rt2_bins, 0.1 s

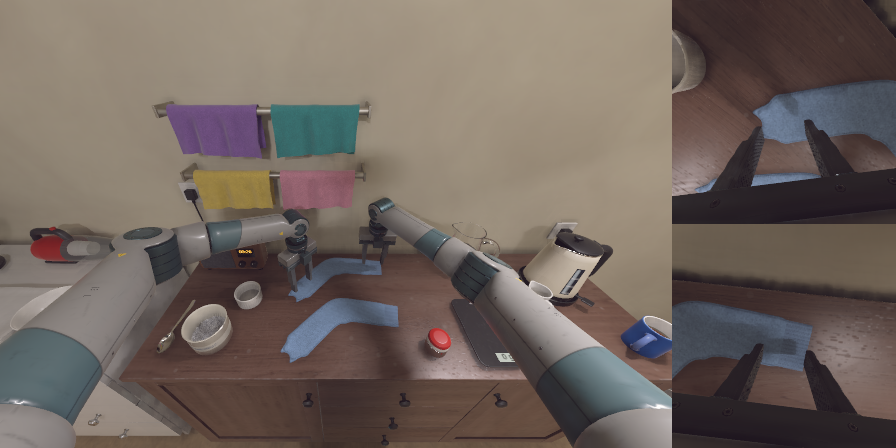R 799 -148 162, 13 0 -99, -5 -100 -1, 60. L 689 124 159, -1 0 -100, 76 -65 -1, 60. Base. Head 0 35. Camera 146 0 802, 82 0 -58, 0 -100 0

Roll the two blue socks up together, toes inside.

0 129 129 125 128 128 128 136 128 128 125 128 127 128 136 128 128 128 128 128
